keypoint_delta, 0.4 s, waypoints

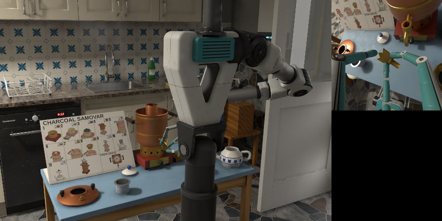R 11 534 1407, -66 71 26, 75 63 20, 30, tips 0 -32 200, 15 7 201, -13 6 201. Base. Camera 698, 0 25 97, 100 -1 0

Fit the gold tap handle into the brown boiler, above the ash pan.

R504491489503439574465435555i495499499m505499499 B500500500
